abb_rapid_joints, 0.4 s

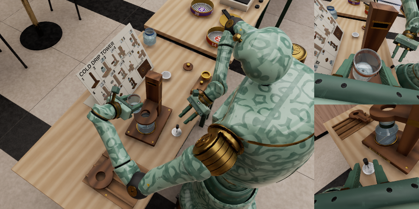R joints 87 27 -133 129 -6 -46 -77, 317 26 101, 26 76 -59, 95 -33 -1, 32. L joints 38 36 -16 98 -117 104 -90, 493 167 235, 3 -85 -52, -100 -3 0, 57. Torso joints 294. Base. Camera 16 566 1144, 36 -41 -84, -75 -66 0
T_ROB_R: MoveAbsJ [87.4,26.7,-133.1,128.5,-5.9,-45.9,-77.1], vmax, fine, tool0;
T_ROB_R: g_MoveTo 31.6;
T_ROB_L: MoveAbsJ [38.2,35.7,-16.2,98.4,-116.6,104.4,-90.3], vmax, fine, tool0;
T_ROB_L: g_MoveTo 57.2;
Set_torso [294.3];
Set_base [0.0,0.0,0.0];

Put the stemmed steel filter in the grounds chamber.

T_ROB_R: MoveAbsJ [86.2,26.3,-132.5,129.1,-4.3,-48.3,-77.6], vmax, fine, tool0;
T_ROB_L: MoveAbsJ [39.3,35.6,-22.2,98.7,-113.8,108.8,-98.3], vmax, fine, tool0;
T_ROB_L: g_MoveTo 43.0;
